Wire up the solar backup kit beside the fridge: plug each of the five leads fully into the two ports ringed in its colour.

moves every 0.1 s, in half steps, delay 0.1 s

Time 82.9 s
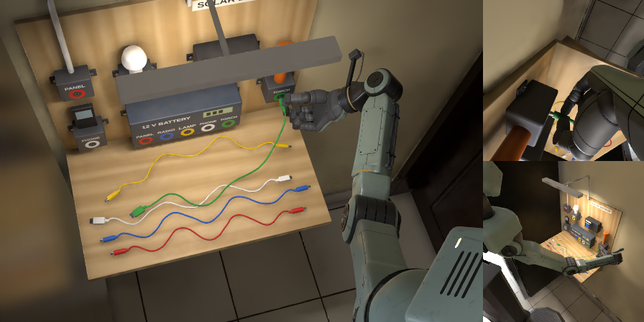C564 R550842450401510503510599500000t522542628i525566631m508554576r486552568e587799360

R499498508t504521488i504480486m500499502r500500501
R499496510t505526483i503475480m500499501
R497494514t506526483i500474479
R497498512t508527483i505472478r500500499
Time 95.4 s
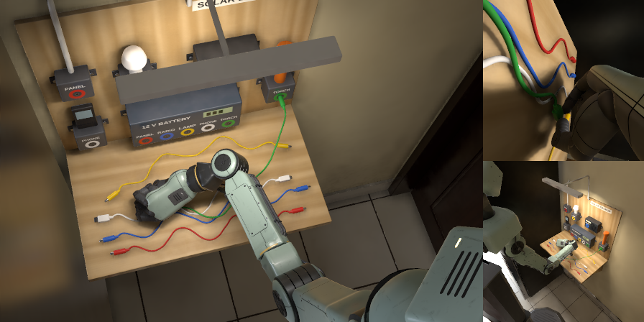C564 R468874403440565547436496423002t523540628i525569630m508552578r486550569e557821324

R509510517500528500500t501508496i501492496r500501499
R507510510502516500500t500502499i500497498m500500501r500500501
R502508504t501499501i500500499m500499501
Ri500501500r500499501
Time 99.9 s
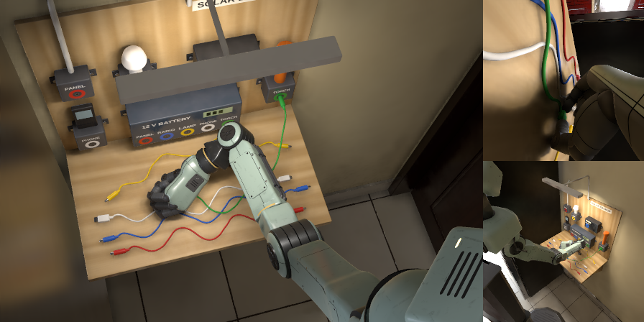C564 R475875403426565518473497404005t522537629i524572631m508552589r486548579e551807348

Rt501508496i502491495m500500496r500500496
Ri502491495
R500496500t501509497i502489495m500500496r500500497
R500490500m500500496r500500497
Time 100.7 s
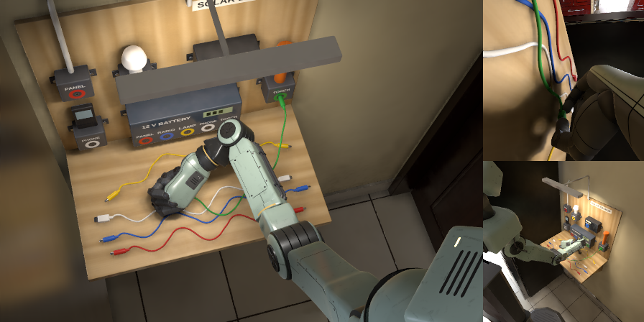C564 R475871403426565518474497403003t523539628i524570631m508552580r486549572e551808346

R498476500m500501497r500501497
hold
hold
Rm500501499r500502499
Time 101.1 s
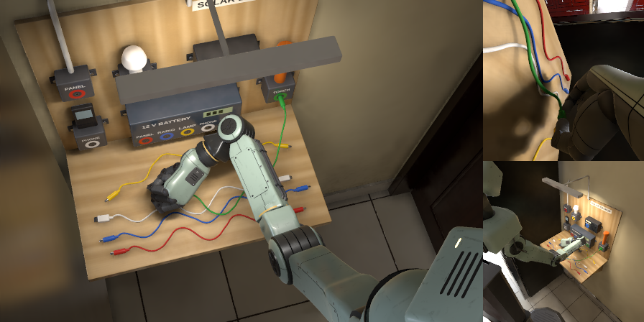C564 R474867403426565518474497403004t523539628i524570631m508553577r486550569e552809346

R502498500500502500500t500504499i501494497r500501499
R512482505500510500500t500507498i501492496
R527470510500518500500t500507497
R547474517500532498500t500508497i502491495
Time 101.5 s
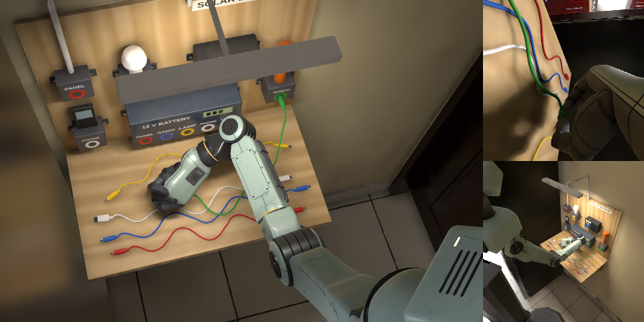C564 R476864404427565522469497405004t523539628i524570631m508554576r486551568e554812342

R566484521500544498500t500510496i502489494
R576484523500548498500t501511496i503487493
R578482525500550498500t501513495i503485492
R578482527500550498500t501515494i503484491
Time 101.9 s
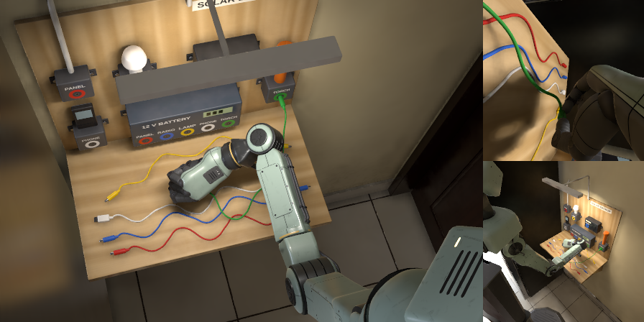C564 R490860409437567540444497417004t522539628i524570631m508554576r486551568e562819331

R580480528498550498500t502516492i503482489
R580480526500550500500t502517492
R580482522502548502500
R574482519502546502500
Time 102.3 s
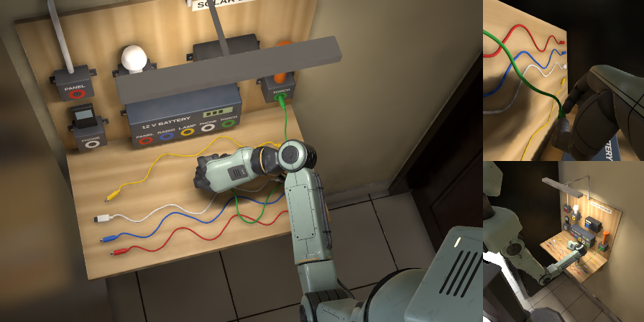C564 R508856416458568560417497445004t522539628i524570631m508554576r486551568e569824317

R562482522502542504500
R536488531502530502500
R513494537502516500500
R502498526t502516493i504483489
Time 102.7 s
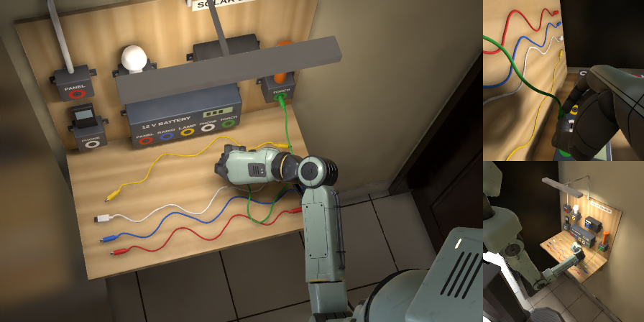C564 R523852423477566571404495473004t522539628i524570631m508554576r486551568e571826310

Rt502511495i503487492m500500499r500501499
R500500500t501507497i502490494
hold
hold
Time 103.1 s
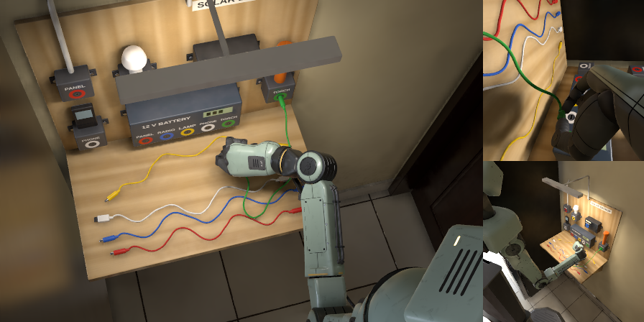C564 R523852425478566572403496474004t523539628i524570631m508554575r486552567e571826311

hold
hold
hold
hold
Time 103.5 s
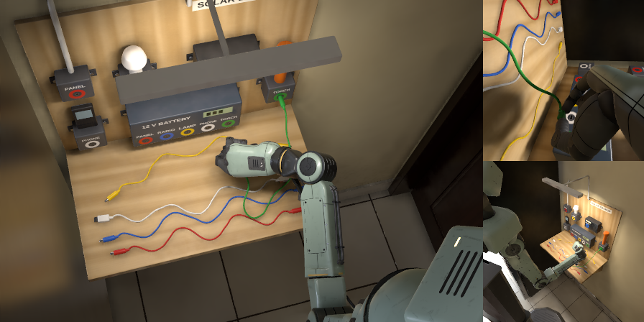C564 R523852425478566572403496474004t523539628i524570631m508554575r486552567e571826311

hold
R495500514
R492500531
R489500539498500500500
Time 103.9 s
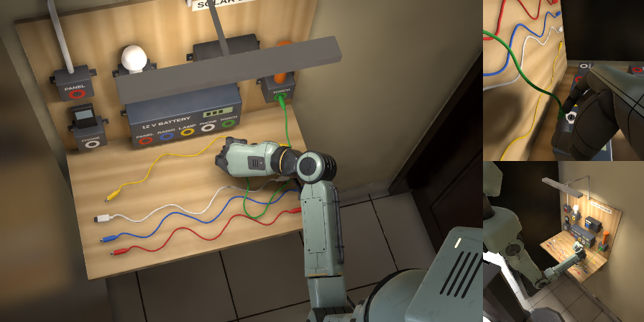C564 R522852426478566572403496474004t523539628i524570631m508554575r486552567e571825312

R489500539
R490500531
R492498523500498498500m500500501r500499501
R493498517
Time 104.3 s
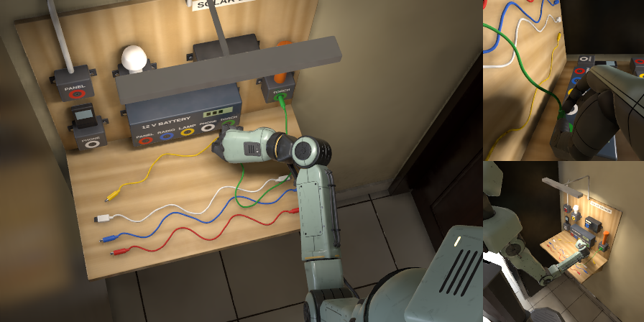C564 R520852434478567571404495474004t523539628i524570631m508554575r486552567e570823320

R497500512500500500500
R497500510
R497498510
R499500508
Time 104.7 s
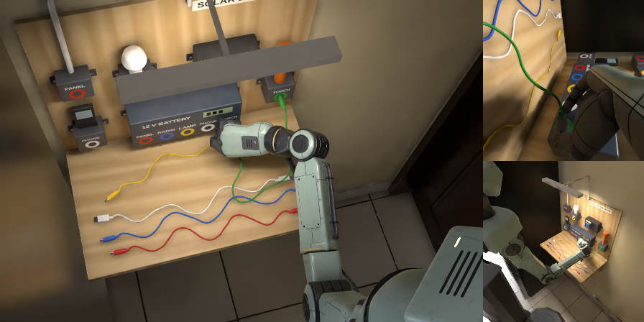C564 R519852438478567571404496473004t523539628i524570631m508554576r486551568e569822324

R499500508t500509497i502490494
R499500508t500511496i502488493
Rt500512495i503487492
Rt500514494i503485491
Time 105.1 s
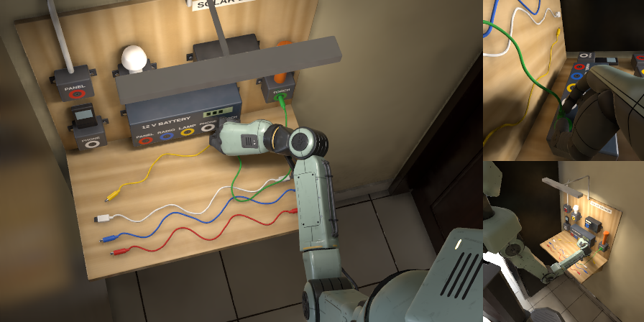C564 R519852438478567571404496473004t523539628i524570631m508554576r486551568e569822325

Rt500516493i503483490
Rt501518492i504482489
Ri503482489
hold
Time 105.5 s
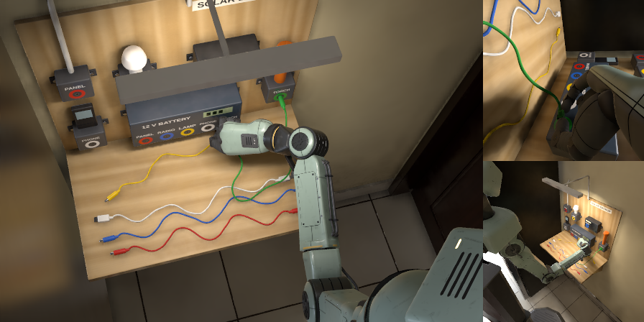C564 R519852439478567571404496473004t523539628i525569631m508554576r486551568e569822325

hold
hold
R499502508500498500500t502521490i504480487
R497502510502496500500t503526486i505475482
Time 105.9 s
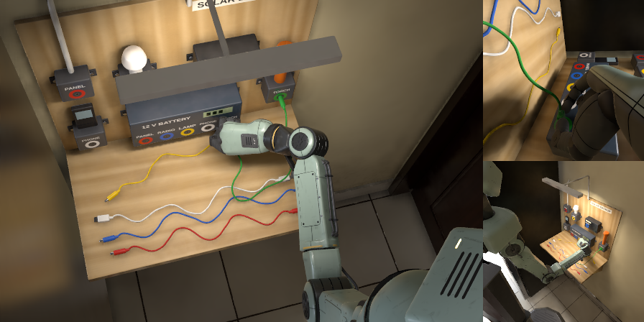C564 R519852439478567571404496473004t523539628i525569631m508554576r486551568e569822325

R497500514502496500500t503527485i505474481
R497500516t503528485i506474481
R495502518
R495502520
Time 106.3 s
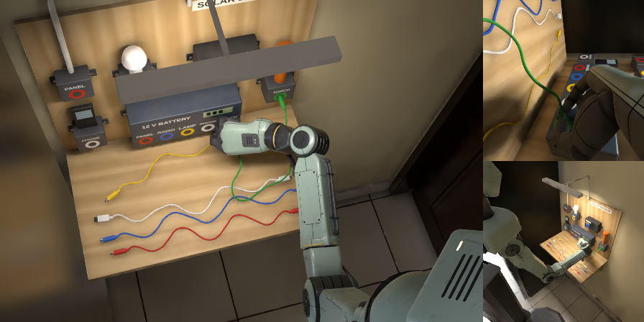C564 R519852439476566571404496471004t523539628i525569631m508554576r486551568e569821327

R493502521
R495502516
R495502516
hold
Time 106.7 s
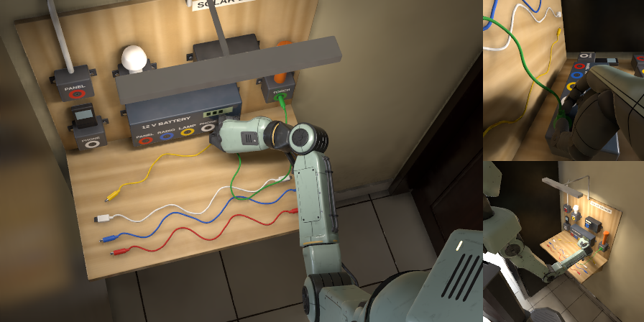C564 R518852440476566571404496471004t523539628i525570631m508554576r486551568e569821328

hold
R499502510
R498500504t502522489i504480488
R500500504t500508497i501492497
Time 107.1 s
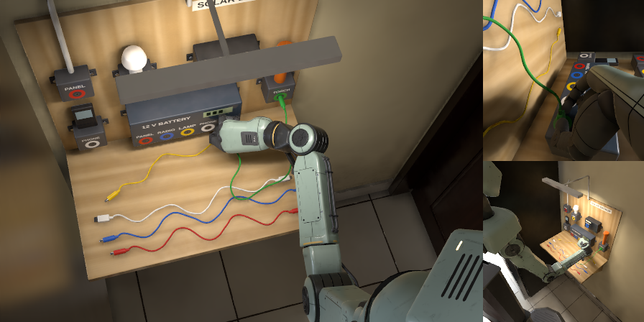C564 R518852440476566571404497471004t523539629i525569631m508554576r486551568e569821327

R500500504500498502500t500499500i501500500
Ri500501500
Rt500498500
Ri500501500
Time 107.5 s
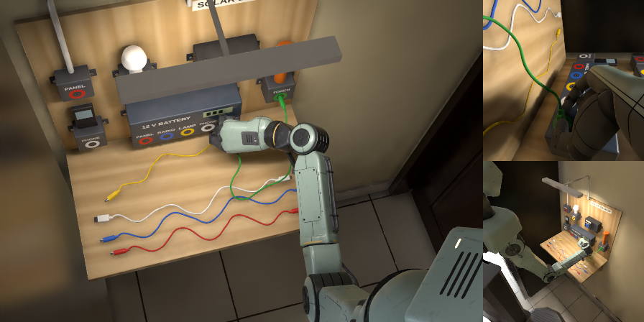C564 R518852440475566571405496470006t523537629i524571631m508554576r486551568e569821327

Rt500497500i500502500
hold
R500500498i500502499
R502500494t500501500i500503499m500499504r500499503
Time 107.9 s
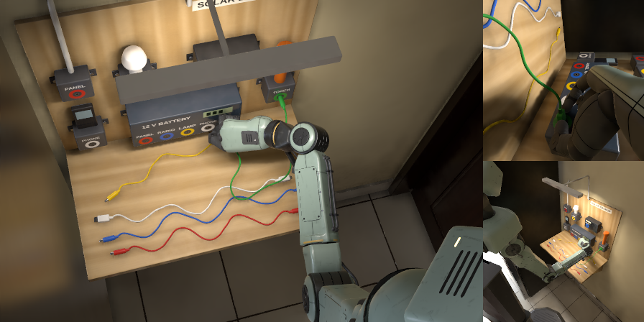C564 R518852441475566571405496470010t523535628i524573631m508554576r486551568e569821328

R501500490t500501500i499504500m500499507r500498507
R505496486t500498500i499506500m500500507r500497508
R507492479m500500507r500498508
R506482477t499498500i499503500m500500506
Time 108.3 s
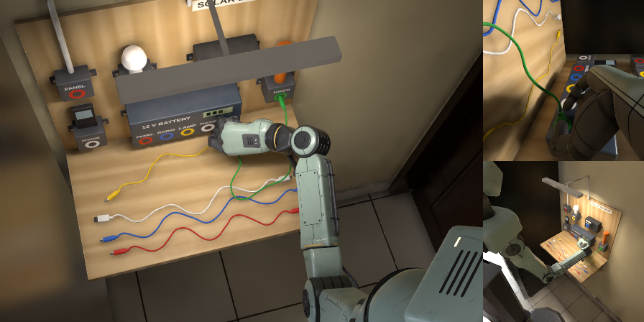C564 R519851437475566571405496470013t523534628i524579630m508553584r486548576e570822324

R508472475m500499505r500500503
R510470473r500500502
R510474471m500500502
R507486481
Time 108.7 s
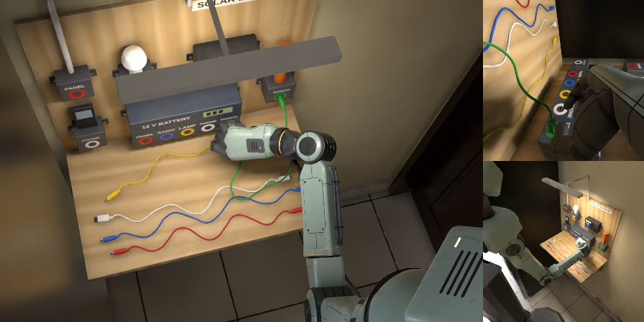C564 R521845432475566571405496470014t522533628i523580631m508552589r486548579e570823321

hold
hold
hold
hold
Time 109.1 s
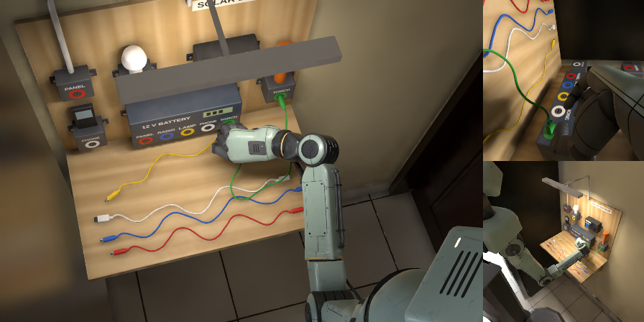C564 R522844431475566571405496470014t522533628i523580631m508553590r486548580e571824319

hold
R473500484502492500500t500498500i500502500
R446502470502482500500
R427506463502474498500
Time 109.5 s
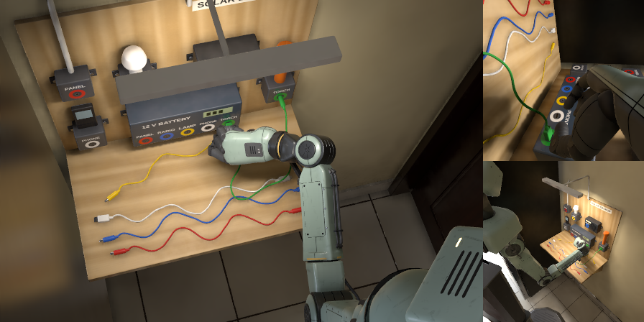C564 R515845427470565570407496464016t522532628i523581631m508553590r486548580e570824319

R417510462502470498500
R413514460500468500500
R415516462500468500500
R415518462500468500500
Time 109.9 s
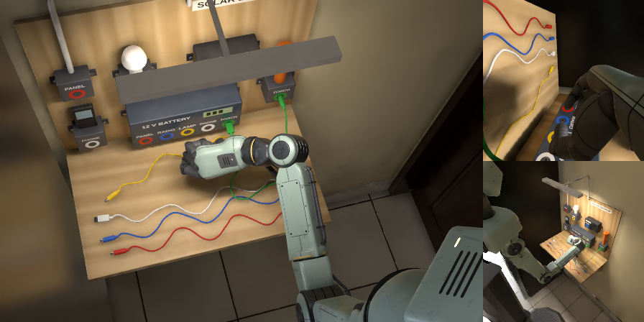C564 R498847419458565563416498446017t522531628i523582631m508553590r486548580e566823320

R415522460500470500500
R415522458500470500500
R417520456500470500500
R417520458500472502500
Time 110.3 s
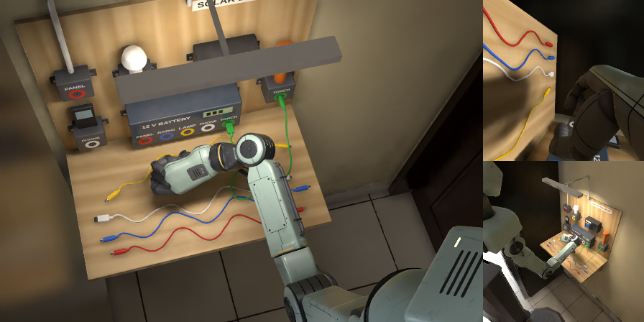C564 R478852410444565552431499428017t522531628i523582631m508553590r486548580e560821325

R417522460500472502500
R415518460500472500500
R415516460500470500500
R415516460500470500500
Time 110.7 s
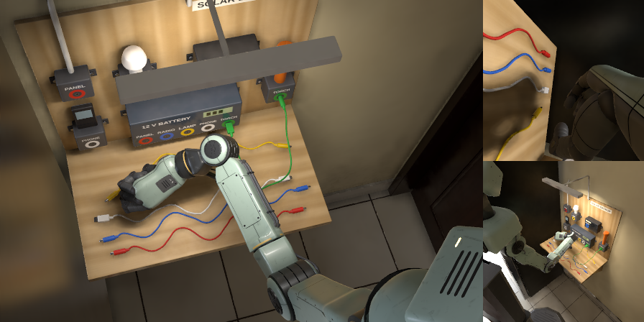C564 R459856400434565539448499414017t522531628i523582631m508553590r486548580e552817330

R415514460502470500500
R423516459502472500500
R433520461500476500500
R454524471500482500500
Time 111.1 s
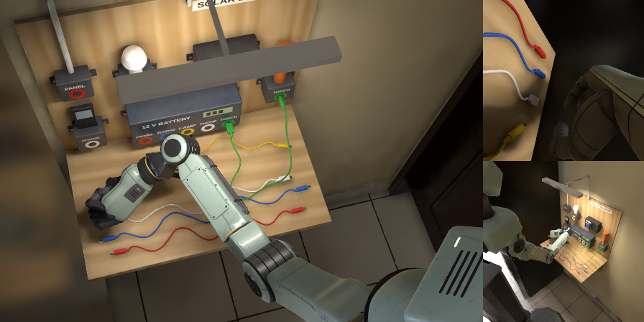C564 R438861389427564522471500404017t522531628i523582631m508553590r486548580e537808339

R475526484502490500500
R491518493500496500500
hold
hold
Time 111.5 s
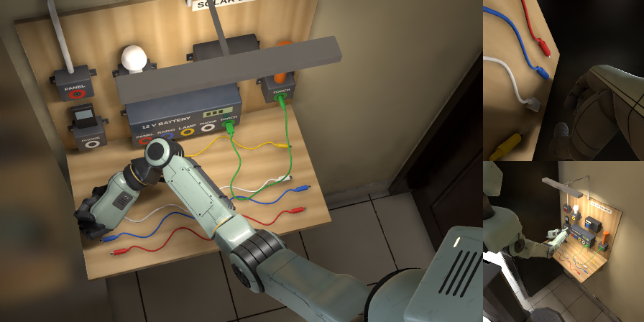C564 R435865387426564519475500403017t522531628i523582631m508553590r486548580e533805341

hold
R510508501498500500500t500499500
R522518502496502500500
R530526502496502500500
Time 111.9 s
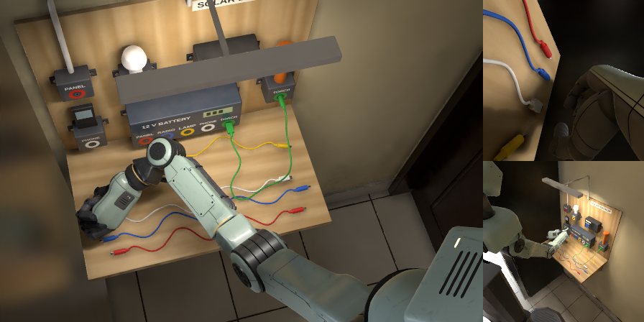C564 R436866387426564518475499403017t522531628i523582631m508553590r486548580e534805341

R530530502494502502500
R524532502
R516530501498502500500
R506522502
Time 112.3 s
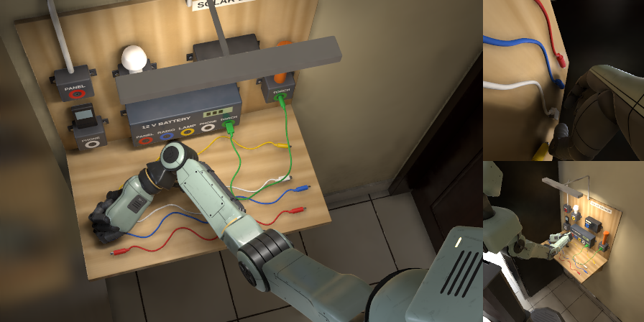C564 R442873387425564517474495404018t522530628i523582631m508553590r486548580e536806342

R502516500
R500506500
hold
Rt501501501i500498500
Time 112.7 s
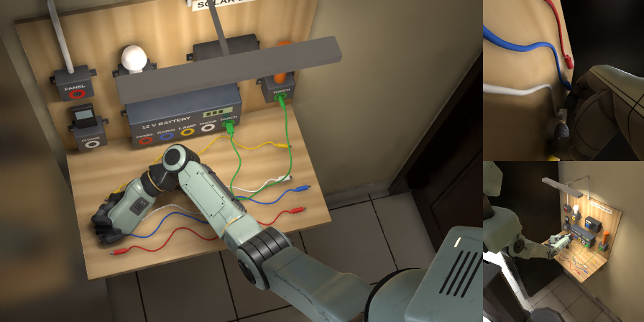C564 R443876387426564518473495404018t522530628i523582631m508553590r486548580e536805343

Rt501505500i501495500
hold
Ri500495500
Rt500502500i500495500
